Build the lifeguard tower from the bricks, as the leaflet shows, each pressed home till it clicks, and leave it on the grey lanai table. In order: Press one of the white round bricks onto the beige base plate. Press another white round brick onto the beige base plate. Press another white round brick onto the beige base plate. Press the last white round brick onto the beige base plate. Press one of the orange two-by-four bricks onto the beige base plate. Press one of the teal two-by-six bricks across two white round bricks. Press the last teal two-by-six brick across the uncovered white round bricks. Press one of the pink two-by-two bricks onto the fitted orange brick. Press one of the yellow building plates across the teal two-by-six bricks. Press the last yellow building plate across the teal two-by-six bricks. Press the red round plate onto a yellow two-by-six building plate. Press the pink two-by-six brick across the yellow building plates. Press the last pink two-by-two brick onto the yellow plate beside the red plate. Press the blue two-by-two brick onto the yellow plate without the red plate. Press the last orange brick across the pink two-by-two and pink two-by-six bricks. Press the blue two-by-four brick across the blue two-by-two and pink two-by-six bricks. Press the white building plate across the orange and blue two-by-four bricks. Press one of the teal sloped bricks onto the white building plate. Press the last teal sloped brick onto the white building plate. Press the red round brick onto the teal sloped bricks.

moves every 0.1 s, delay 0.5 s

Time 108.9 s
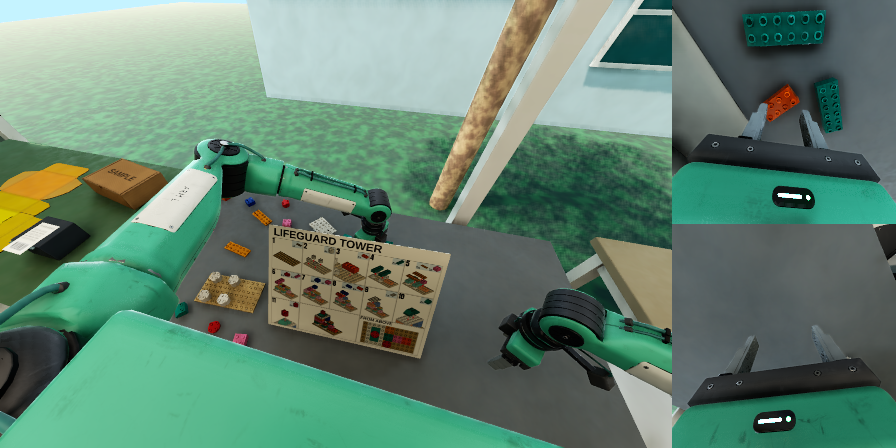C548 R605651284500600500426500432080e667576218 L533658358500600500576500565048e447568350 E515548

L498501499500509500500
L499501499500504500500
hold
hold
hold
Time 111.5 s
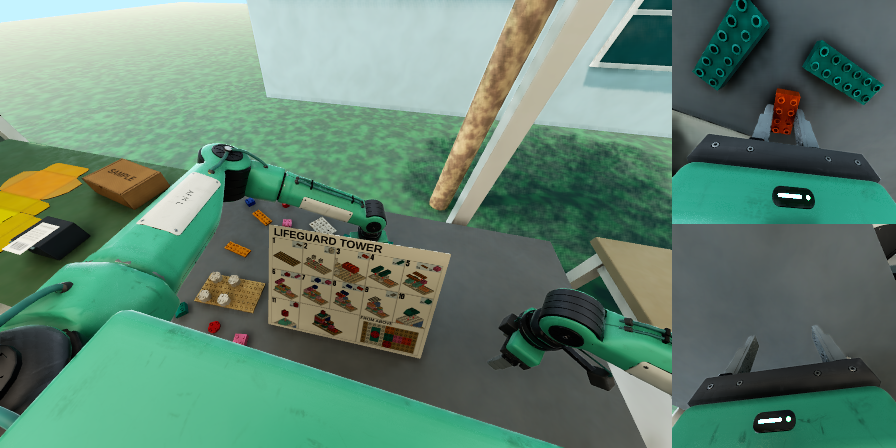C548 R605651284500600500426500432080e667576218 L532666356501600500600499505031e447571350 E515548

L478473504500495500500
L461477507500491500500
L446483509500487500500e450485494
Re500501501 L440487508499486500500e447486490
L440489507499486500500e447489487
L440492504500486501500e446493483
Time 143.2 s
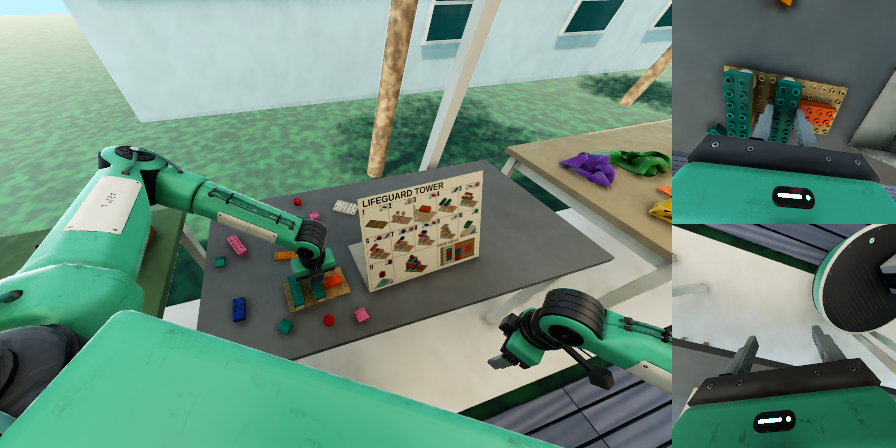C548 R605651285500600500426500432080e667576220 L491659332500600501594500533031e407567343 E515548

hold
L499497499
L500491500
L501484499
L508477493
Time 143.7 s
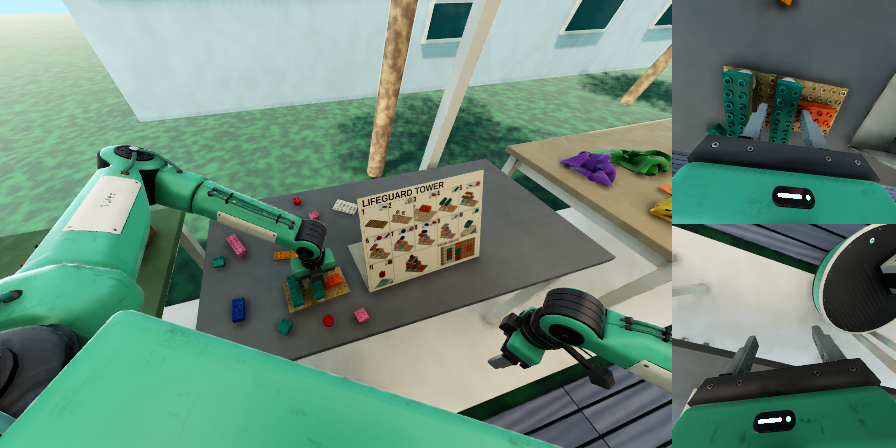C548 R605651284500600499426500432080e667576218 L491659331499600500594500533049e407567341 E515548

L518475487500499500500e518489508
L532482478500497500500e536495514
L542492471500496500500e551505516
L547501468500497500500e558512515
L546507468500497500500e560515511
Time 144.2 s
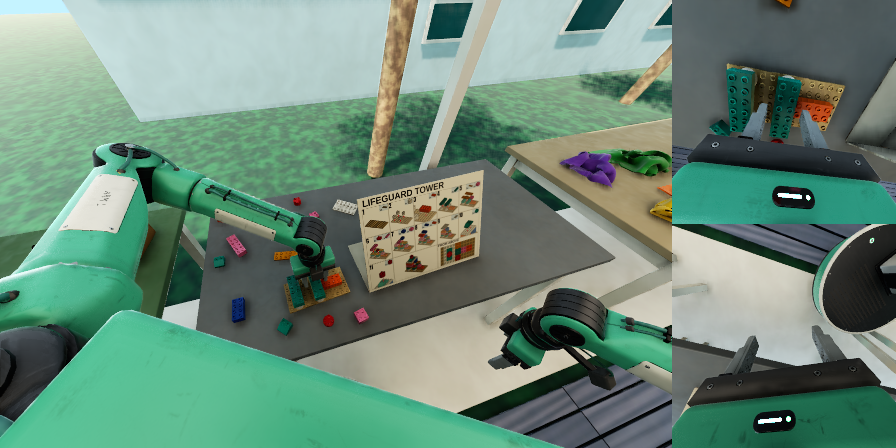C548 R605651284500600500426500432080e667576218 L492655331500600500594500533049e406565341 E515548

L539513472500497500500
L530516479500498499500
L517518487500499499500
L506517494
L500512499
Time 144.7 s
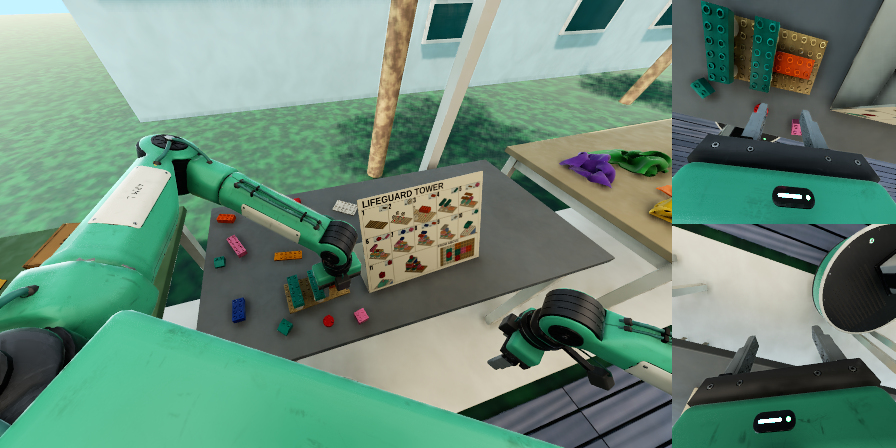C548 R605651284500600500426500432080e667576219 L507648321500600500593500537049e427565348 E515548

L499506500
hold
L499500499
hold
hold
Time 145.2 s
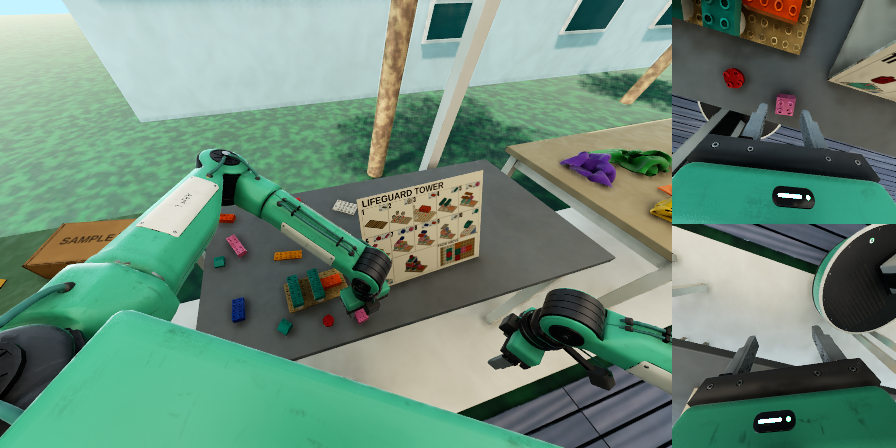C548 R605651284500600500426500432080e667576219 L524657309499600500591500541049e445574350 E515548

L500507498500497500500
L501514496500496500500
L500514496
L499510499500499499500
L499506500
hold
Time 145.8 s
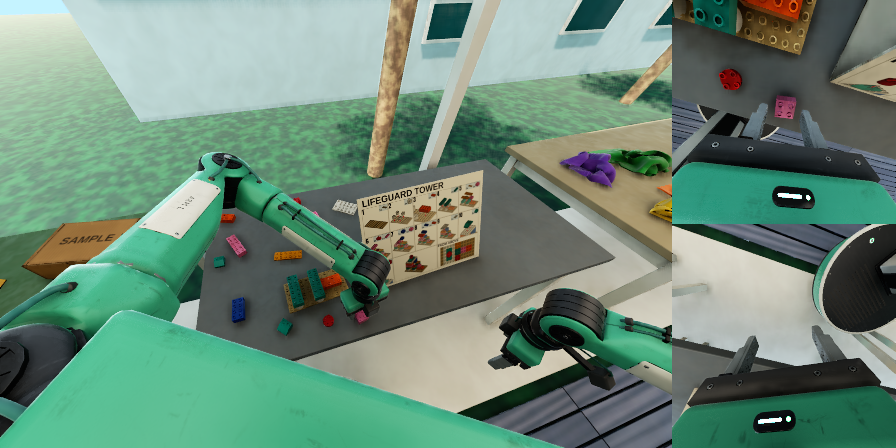C548 R605651284500600500426500432080e667576219 L524659309500600500591500541049e445575349 E515548

hold
L500500499500500500460
L499500499500500500460
L499500499500500500460
L499499500500500500469
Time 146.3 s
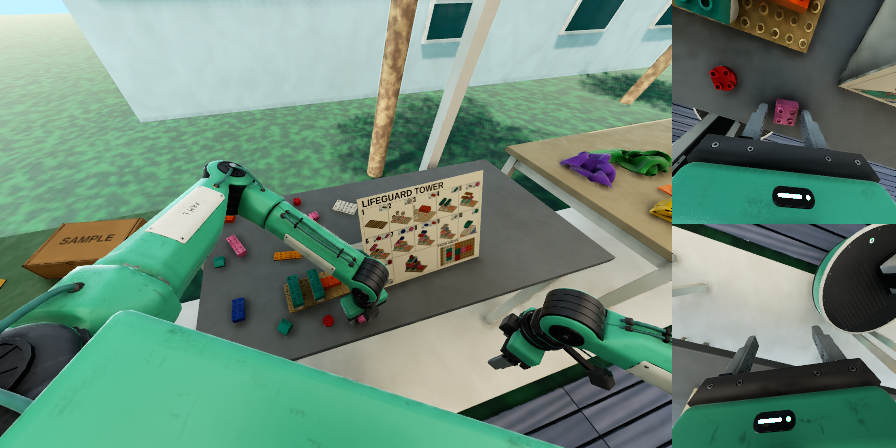C548 R605651284500600500426500432080e667576219 L524665308500600500590500545049e446580348 E515548

hold
hold
hold
hold
hold
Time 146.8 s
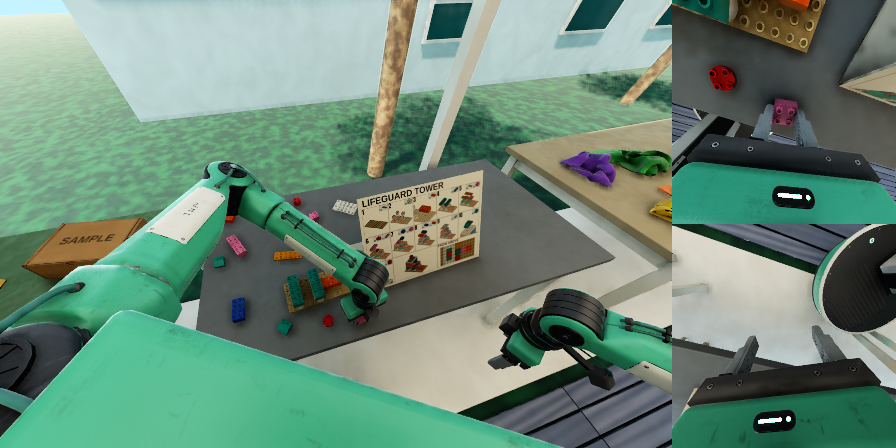C548 R605651284500600500426500432080e667576219 L524666308500600500590500544031e446580348 E515548

L499491499
L498482499500499500500
L496474502500495500500
L494470506500488500500
L487472511500478500500e479484502
L481479518500469500500
L478485522500465500500
L476489523500464500500
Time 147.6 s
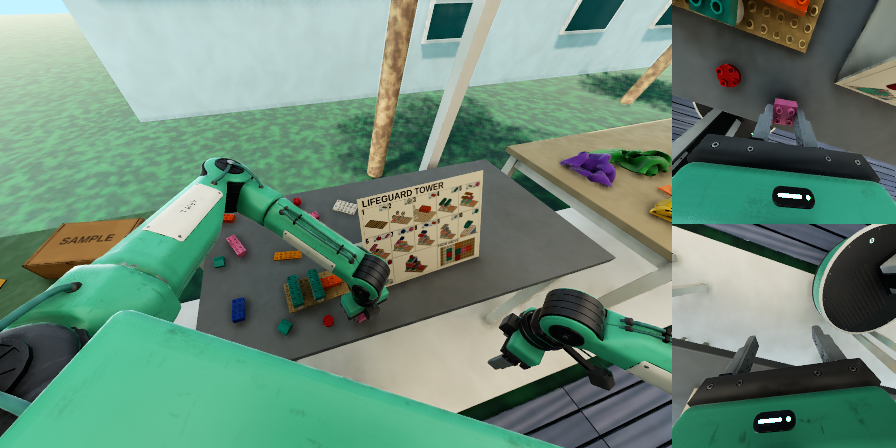C548 R605651284500600500426500432080e667576219 L524660308500600500589500546031e445578349 E515548

L476493522500464500500
L477496522500463500500
L477498523500463500500e470499492
L477501523500464500500
L480504520500468500500
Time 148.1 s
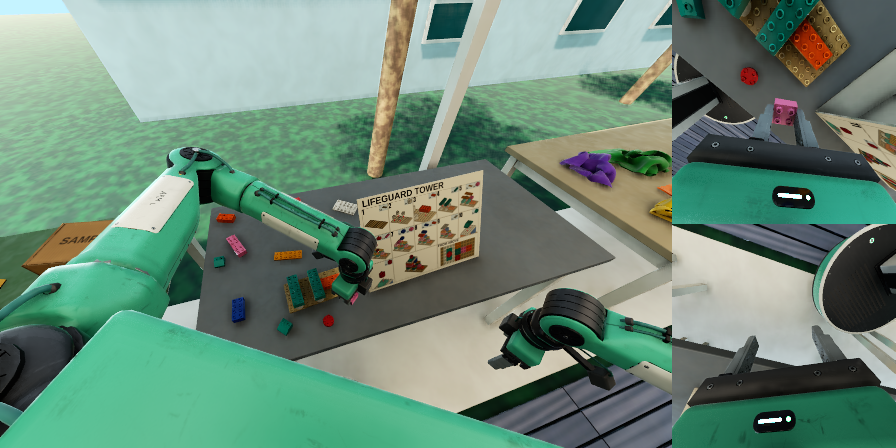C548 R605651284500600500426500432080e667576219 L516648318500600500555500584031e433572349 E515548

L484508515500472500500
L490513509500482500500
L495517503501492500500
L499514501
L500510500500500500500
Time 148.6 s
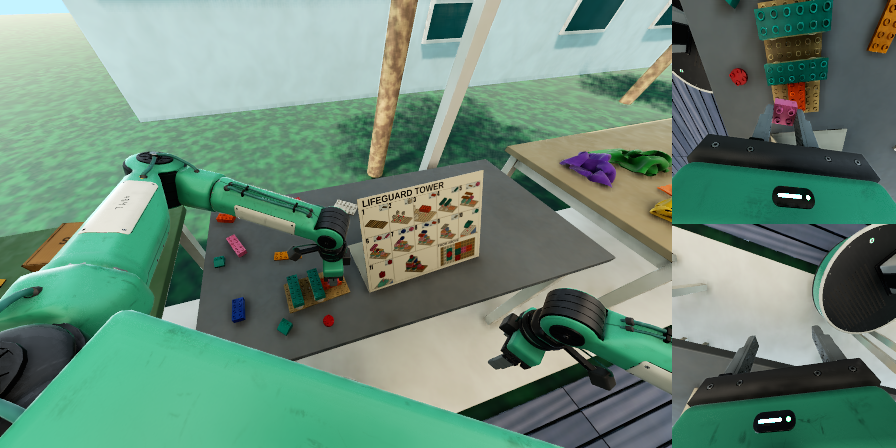C548 R605651284500600500426500432080e667576218 L504648330500600499489501599031e415572344 E515548

L499505499
hold
L499500499
hold
hold
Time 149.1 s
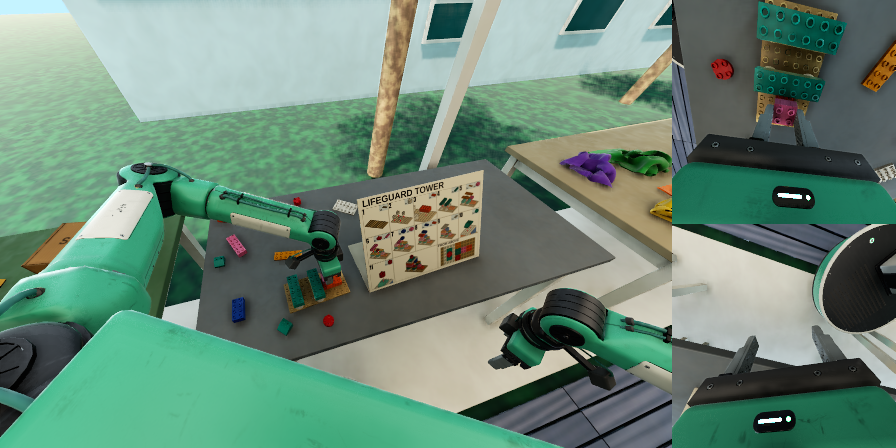C548 R605651284500600500426500432080e667576218 L500654334500600500466500594031e410576342 E515548

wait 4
L497500499500499500500
L495500498
L496501498
L498502499
L499503499
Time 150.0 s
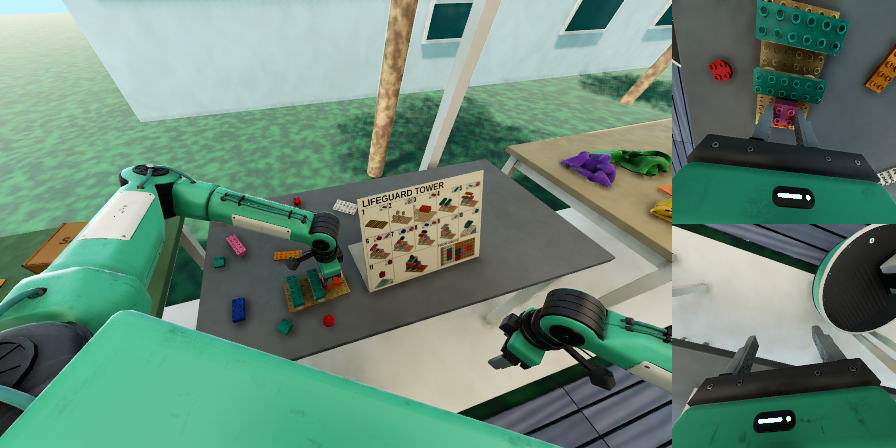C548 R605651284500600500426500432080e667576218 L500656334500600500466500594031e410577342 E515548

L499503499
L500503499
L500504499
L499506499
L499508500e501502500
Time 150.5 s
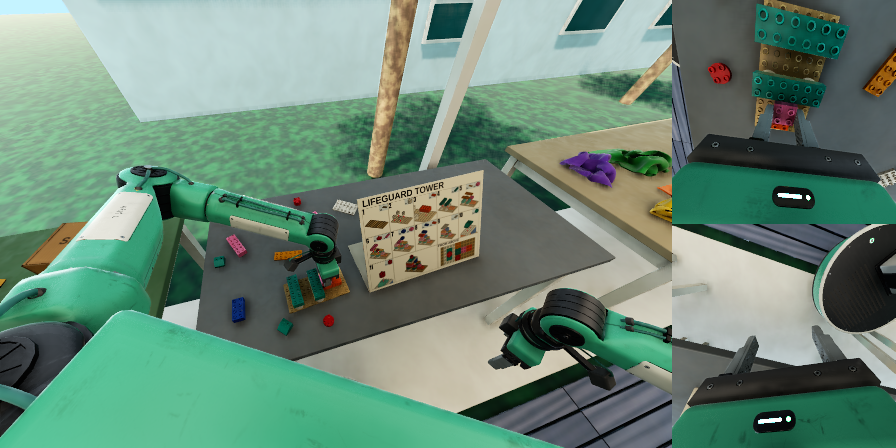C548 R605651284500600500426500432080e667576218 L499657334500600500466501594031e409577341 E515548

L499511500e503501501
L499510500e502504500
L499511500
hold
hold
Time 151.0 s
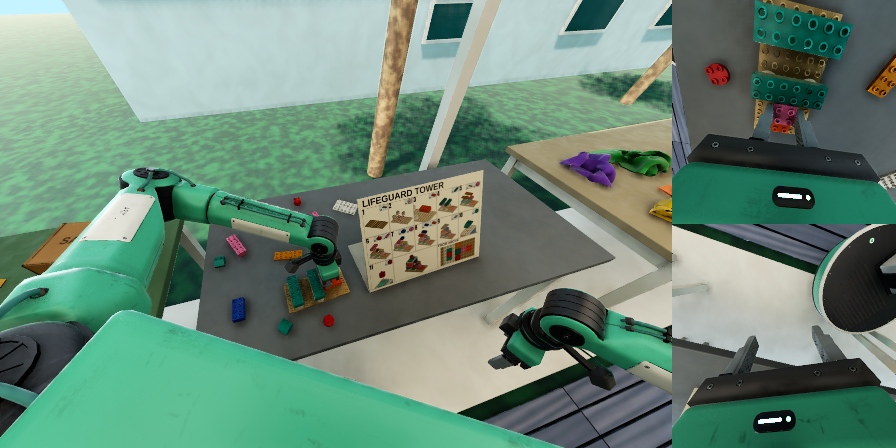C548 R605651284500600500426500432080e667576219 L499659334500600500466500594031e410579341 E515548

L499505499
L498500499500500500518
L499499499
hold
hold
L499497499
